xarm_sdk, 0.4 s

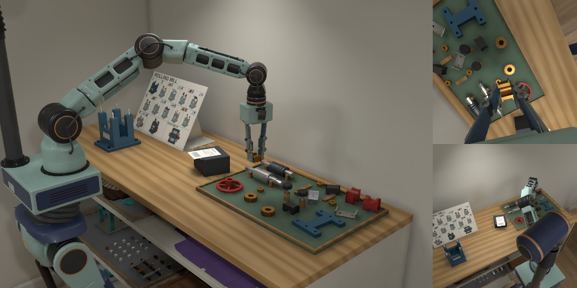R 590 -279 172, 0 -1 -100, -96 26 0, 29. Base. Camera -527 -1440 830, 59 72 -36, 77 -63 -1
arm.set_servo_cartesian([590.1, -278.6, 171.5, -179.8, -0.3, -105.3])
arm.set_gripper_position(176)
base.move(0.0, 0.0, 0.0)

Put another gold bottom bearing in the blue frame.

arm.set_servo_cartesian([574.7, -163.9, 182.1, -180.3, -0.4, -88.8])
arm.set_gripper_position(109)
base.move(0.0, -0.3, 0.0)
